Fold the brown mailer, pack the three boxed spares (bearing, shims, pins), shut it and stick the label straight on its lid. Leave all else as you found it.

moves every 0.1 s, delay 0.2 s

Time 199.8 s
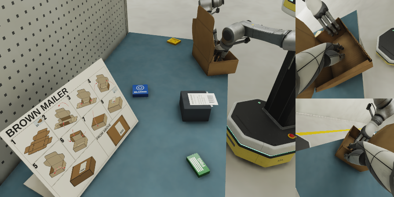C539 R595658582500600502518502402016t525583620i530613631m506617639r480614632e617573681 L597663521503598481523480405034t526412616i533367623m506355628r478365624e660591447

Rm500497501
Ri498487502r503487502 Lm500516508
Ri498484502r504483503
Rm500497500
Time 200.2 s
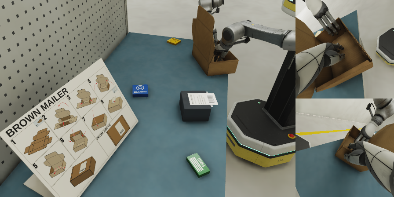C539 R595658582500600502518502402014t525583620i530611631m506615641r480612632e617573681 L597663521503598481523480405034t526412616i533367623m506356629r478365624e660591447

R500497502 Lm500516508
R500496502r504484502
Ri497485502r504484502 Lm500517508
R500496501i497487502m500489501r503487502
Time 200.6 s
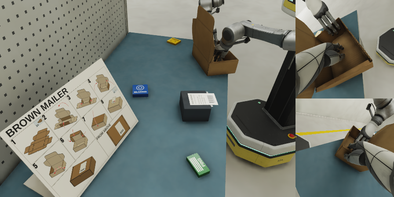C539 R595658582500600502518502402012t525582620i530608631m506613641r480609633e617573681 L597663521503598481523480405034t526412616i533367623m506356628r478365624e660591447

Rm500489501r503487502 Lm499518509
Ri498486501m500492501r503486501
Rt502510492i498486501m500494501r503486501
Ri498486501m500495500r503485501 Lm500519509
